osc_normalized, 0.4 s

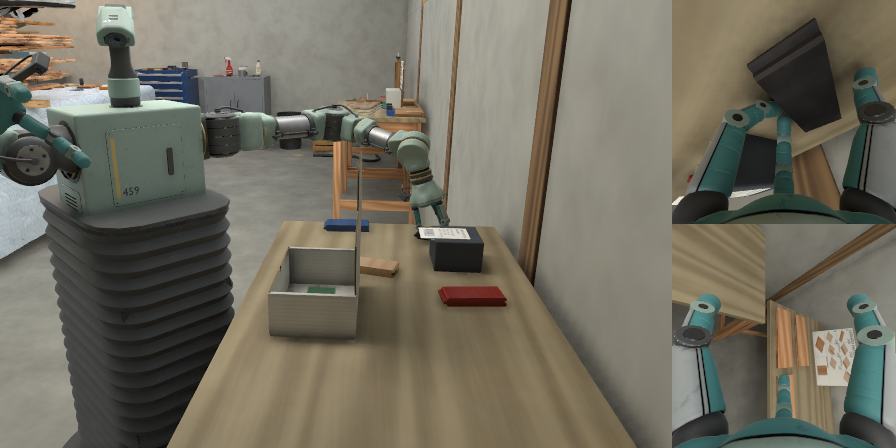R 442 -309 373, 88 14 -46, 32 -89 33, 142, tips 0 -82 147, 71 41 147, -71 41 147. L 399 646 20, 30 13 -95, -39 92 0, 58, tips 0 88 145, 10 -6 147, -10 -6 147. Base. Camera 1207 -497 503, -69 65 -31, 69 73 1

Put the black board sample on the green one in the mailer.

[0.000, 0.000, 0.000, 0.000, 0.000, 0.000, -1.00, 0.000, 0.000, 0.000, 0.000, 0.000, 0.000, 0.000, 0.000, 0.000, 0.000, 0.000, 0.000, 0.000, 0.000, 0.000, 0.32, 0.000, -0.090, 0.034, 0.000, 0.000, 0.000, 0.000, 0.000, 0.000, 0.000, 0.000, 0.000]
